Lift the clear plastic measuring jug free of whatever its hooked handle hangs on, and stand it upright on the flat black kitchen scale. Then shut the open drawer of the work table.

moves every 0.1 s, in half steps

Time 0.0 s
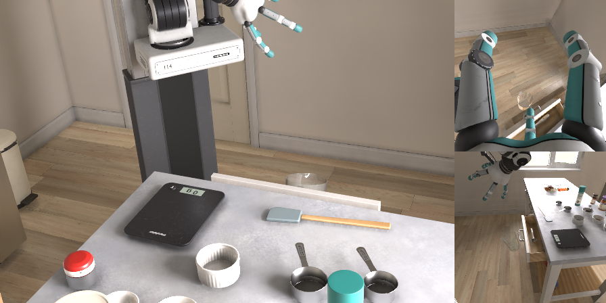C530 R523630640574559532505543410158t500410647i585472647m553573647r447573647l415472647e447561713

R496498502
R499510502495502504500
R504530501489504509500
R507548500481506513500
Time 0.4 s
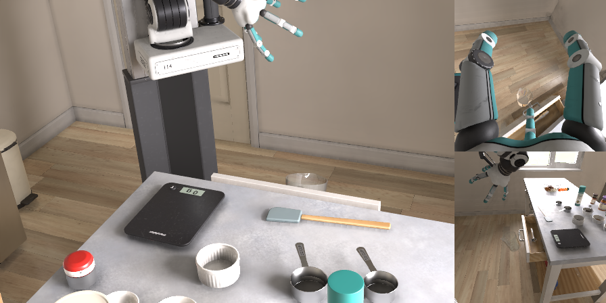C530 R524635640572564527501538407158t500410647i586472647m553573647r447573647l415472647e447561714

R510562500477506518500
R513570499473508520500
R514576498472510522500
R511576498471510524500
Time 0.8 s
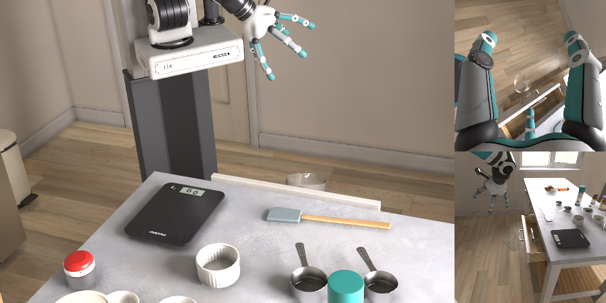C530 R526649639563577512492521403158t500410647i586472647m553573647r447573647l415472647e449560717

R511576498471508524500
R513578499470508523500
R514580498470510523500
R513578499472510522500
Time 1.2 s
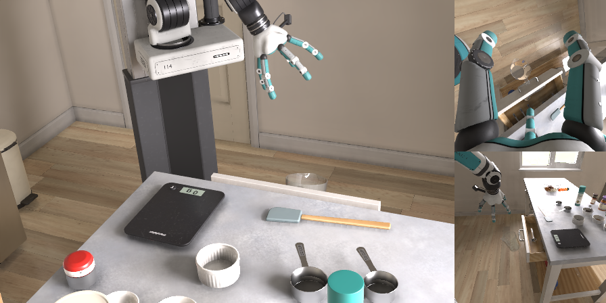C530 R530670637547588488484495401158t500410647i586472647m553573647r447573647l414472647e452560718

R513578499472510522500
R511570498473508520500
R508556499479506517500
R507546500482506515500
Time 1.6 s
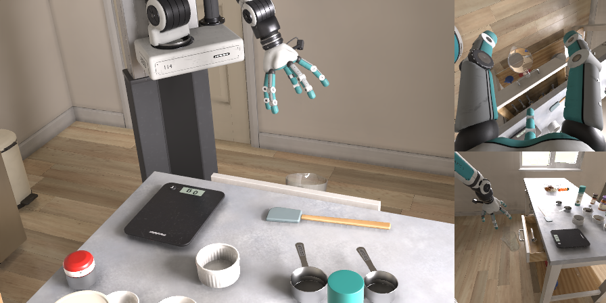C530 R532684636533590470481475405158t500410647i586472647m553573647r447573647l414472647e459562714

R506540499485506511500
R504536501486504510500
R503532500486504510500
R504532501487504508500
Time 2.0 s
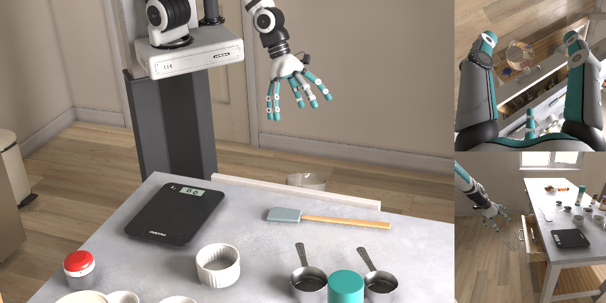C530 R534692636525588460480464409158t500410647i586472647m553573647r447573647l414472647e465565712

R503534500489504509500
R504534498488504511500
R506536499485506511500
R508546499481506513500
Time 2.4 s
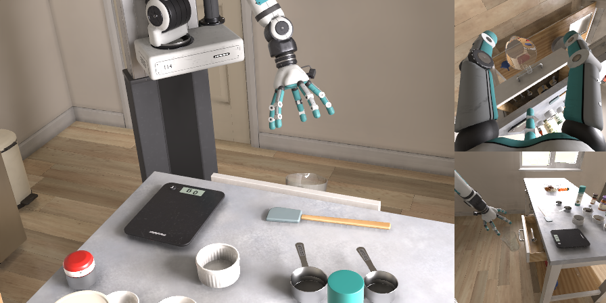C530 R535701635516586451481454413158t500410647i586472647m553573647r447573647l414472647e473569709

R512562496476508517500
R513572495473508520500
R515576496472508519500
R512578496471508521500
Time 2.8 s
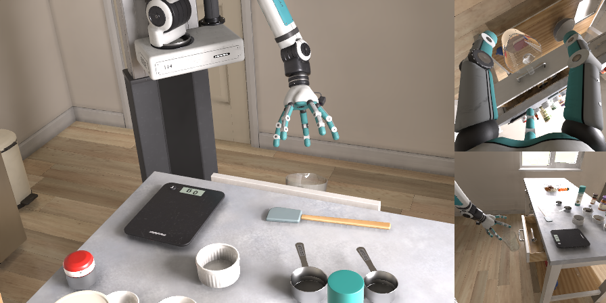C530 R538717634500576435484436425158t500410647i586472647m553573647r447573647l414472647e490580704

R509580494470508523500
R507578493471508521500
R504572491475508519500
R501560491479508517500
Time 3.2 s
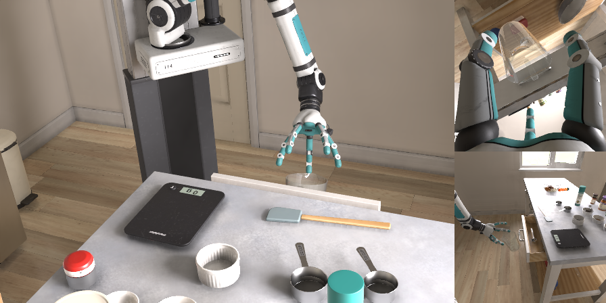C530 R540733631485560422492420440158t500410647i586472647m553573647r447573647l414472647e508601701

R499548492482506515500
R496532495486504510500
R497514498
hold
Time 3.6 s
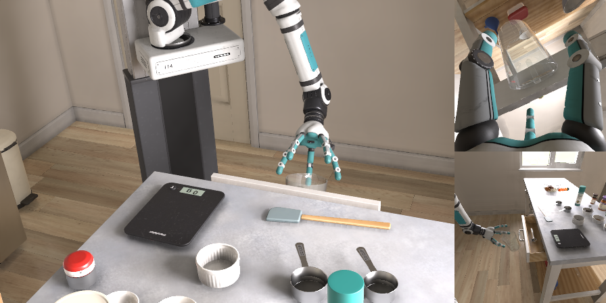C530 R539739630479553418495415447158t500410647i586472647m553573647r447573647l414472647e514613700

hold
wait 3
R496496502
hold
hold
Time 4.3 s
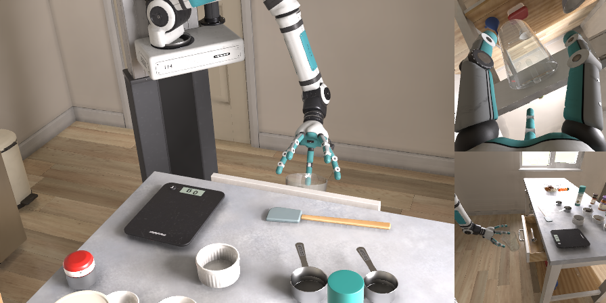C530 R539739630480553418495415447158t500410647i586472647m553573647r447573647l414472647e514613700

hold
R493510485500502500500
R489522470500504500500
R486526464500504500500
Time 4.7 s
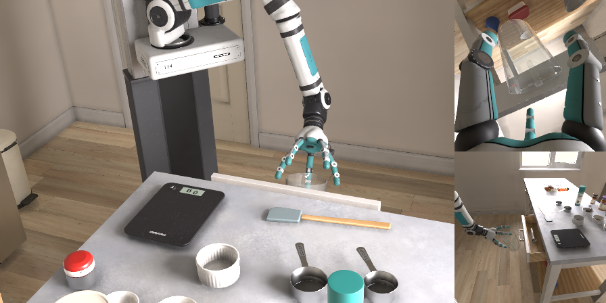C530 R538742626478553418494415447158t500410647i586472647m553573647r447573647l414472647e514616698

R488522465
R489520468
R489518468500500500500
R491516474
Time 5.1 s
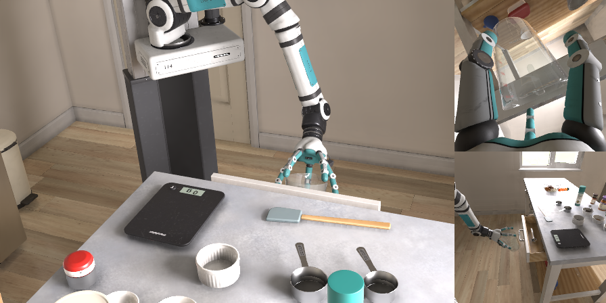C530 R536747618477553418494415447158t500410647i586472647m553573647r447573647l414472647e513621693

R492512480
R495506489
hold
hold
hold
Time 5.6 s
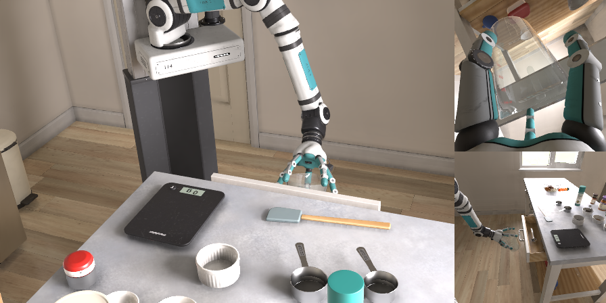C530 R535748616477553418494415447158t500410647i586472647m553573647r447573647l414472647e512623691

Rt500504500i497501500m498497500r502497500l503501500
Rt500505500i495502500m497496500r503496500l505502500
Rt500502500m497496500r503496500
Rt500498500i496501500m498497500r502497500l504501500
Ri496501500m498497500r502497500l504501500
Ri496501500m498497500r502497500l504501500
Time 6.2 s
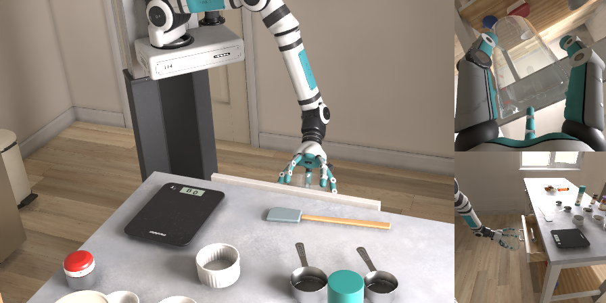C530 R535748616477553418494415447153t500411646i577475647m548566647r452566647l423475647e512623691

Ri496501500m498497500r502497500l504501500
Ri496501500m498497500r502497500l504501500
Ri496501499m498497499r502497499l504501499
Ri496501499m498497499r502497499l504501499
Ri496502500m498497500r502497500l504502500
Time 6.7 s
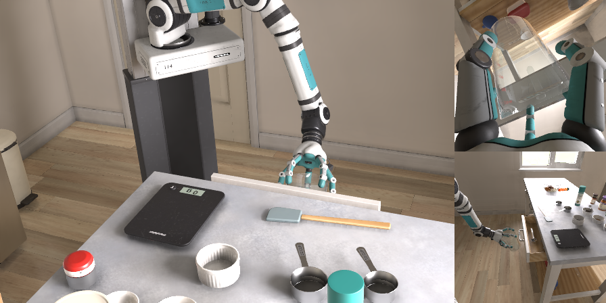C530 R535748616477553418494415447145t500411646i571477646m545561646r456561646l429477646e512623691

Ri495502500m497496500r503496500l505502500
Ri495502500m499499500r503495500l505502500
Ri495502500r503496500l505502500
Ri495502500r501500500l505502500
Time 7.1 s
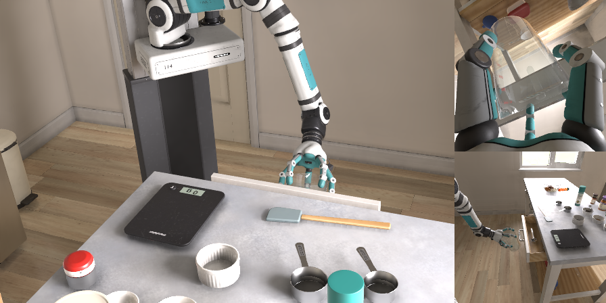C530 R535748616477553418494415447142t500410646i565479646m544561646r458558646l435479646e512623691

Ri495502500l505502500
Ri499500500l505501500
Rl505501500
Rr500499500l505501500
Rt500505501i497501501m498498501r501498501l502501501
Rt500513502i490503501m494491502r506491501l509503500
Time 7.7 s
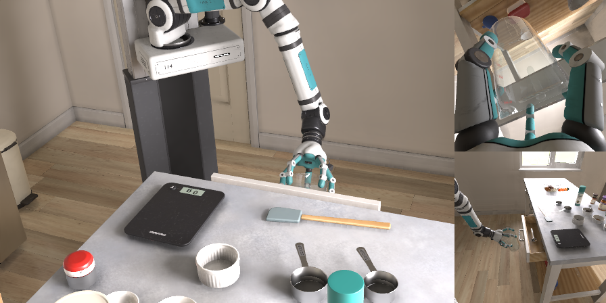C530 R535748616477553418494416447141t500412647i565479647m544560646r458558647l440481647e512623691

Rt500518503i482506500m488484502r511485501l517505499
Rt500520503i477507499m486480501r514481500l522507498
Ri477506498m486480500
hold
Rl520506497
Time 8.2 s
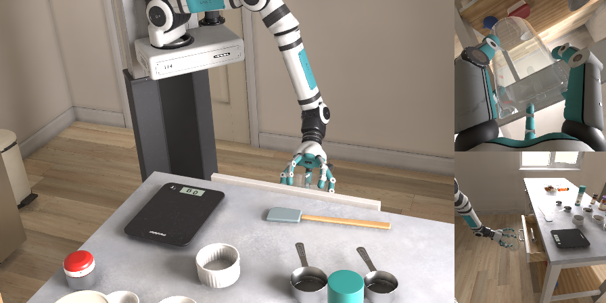C530 R535749616477554419494416446136t500415646i563480647m543559647r459556647l442481647e512623691

Rm486482500
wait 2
R498482503501500498500i478506498r515483499
R499468504505500496500
R500460507508500496500
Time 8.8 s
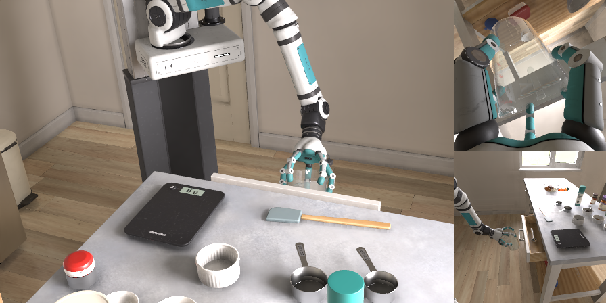C530 R536745617478556420493418444135t500415646i564480647m543558647r459555647l442481647e511619691

R500458507511500495500r514485500l520508497
R501452506512502494500
R501446506512502494500
R499440504511500495500
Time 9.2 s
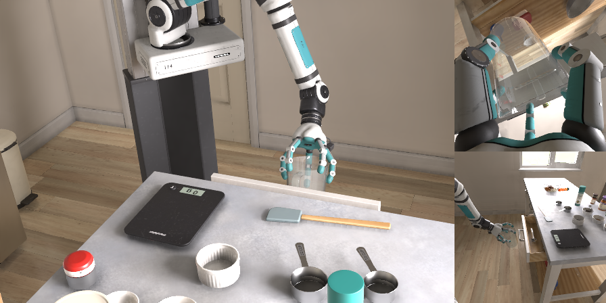C530 R536735618481564426489423437135t500415646i564480647m543558647r459555647l442481647e506607693

R499436504511500495500
R499430504508500496500r515486500
R501420506504500498500
R501410506
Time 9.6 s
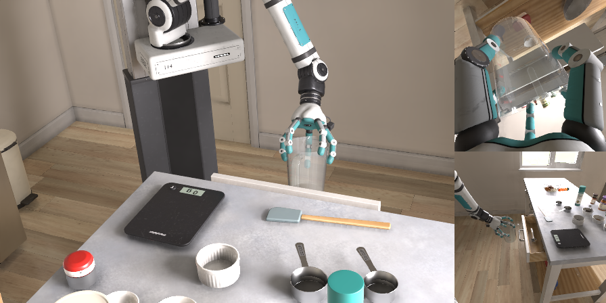C530 R537719619483568429488427433135t500415646i564480647m543558647r459556647l442481647e499594696

R501400508
R501392508
R498388506
R493388500501498498500
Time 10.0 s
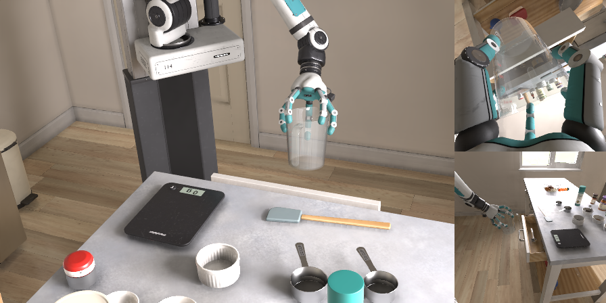C530 R537696621483568429488427433135t500415646i564480647m543558647r459556647l442481647e490581704

R486392492500496500500
R474402482500490500500
R467416474500488500500
R465434470500486500500
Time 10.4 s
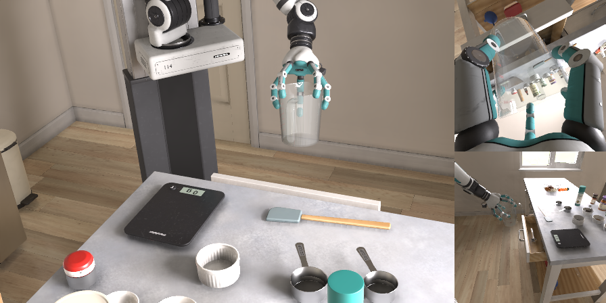C530 R532676616489569428493427432135t500415646i564480647m543559647r459556647l442481647e477570709

R468454473500488500500
R479474485
R491490496497498500500m485482501r516486500
hold
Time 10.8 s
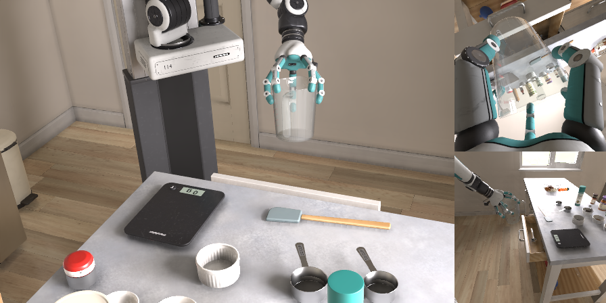C530 R529672613492568427497427432135t500415646i564480647m543559647r460556647l442481647e471567711

R499498502500500500500
hold
hold
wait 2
R477496484m484483501l519508498
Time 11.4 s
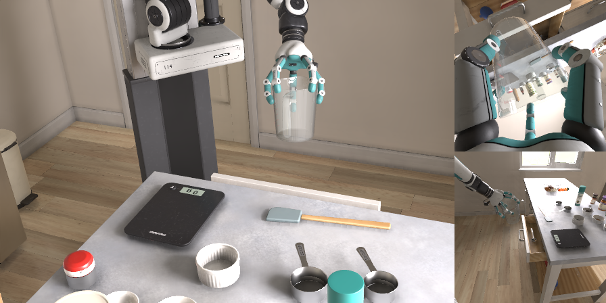C530 R529672613492569428496427432135t500416646i564480647m543559647r460556647l443481647e471567711

R455494463501500498500
R439492448504500498500
R430490439
R424488434503500500500
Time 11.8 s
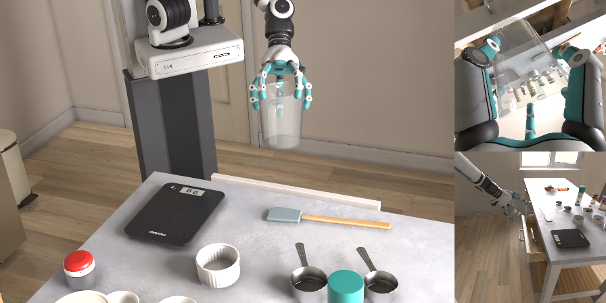C530 R517671602492570429496429430135t500416646i564480647m543559647r460556647l443482647e466567708

R422488433504500498500
R422490430504500498500
R420490429503500500500
R419490431503500500500
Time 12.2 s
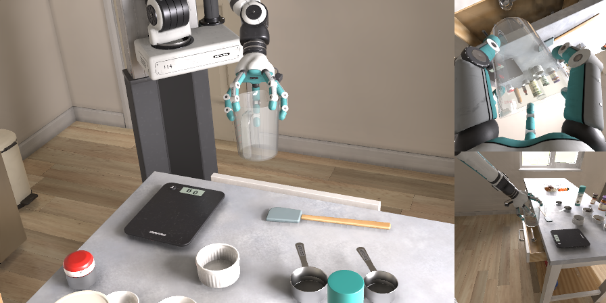C530 R503670589493572431495431428135t500416646i564480647m543559647r460556647l443482647e461567702

R419488431504500498500
R420488429504500498500
R420488429503500500500
R421490432503500500500
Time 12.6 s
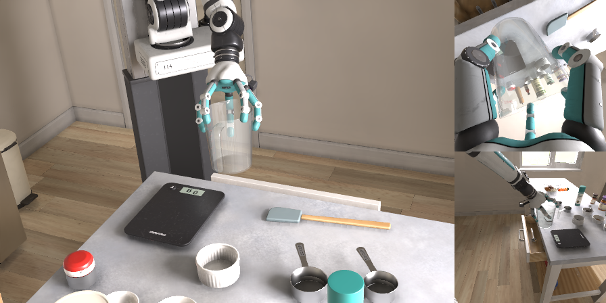C530 R483668571494575434495433426135t500416646i564480647m543559647r460556647l443482647e456569695

R421490432504500498500
R420490429504500498500
R420492429503500500500
R424500434503500500500
